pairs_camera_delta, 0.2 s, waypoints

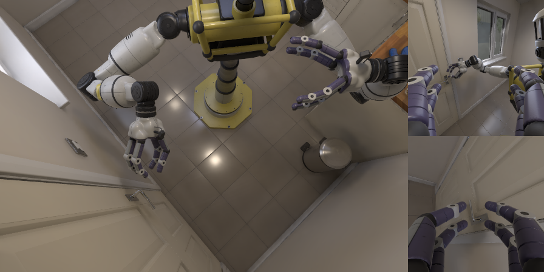R -246 144 1068, -2 96 27, -67 18 -72, 49, tips 29 -37 235, 29 37 234, -29 37 234, -29 -37 234. L 336 -227 871, -100 1 8, 1 -96 28, 202, tips 29 117 235, 29 -117 234, -29 -117 234, -29 117 234. Camera 2232, -1 -24 -97

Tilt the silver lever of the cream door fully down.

R: position x=+14 y=+47 z=+34 rotation rx=+7.3 ry=-8.6 rz=+13.8 grip=+1 thumb thumb_x=+0 thumb_y=+0 thumb_z=+0 index index_x=+0 index_y=+0 index_z=+0 middle middle_x=+0 middle_y=+0 middle_z=+0 ring ring_x=+0 ring_y=+0 ring_z=+0 | L: position x=+0 y=-1 z=+0 rotation rx=+0.0 ry=-0.2 rz=-0.1
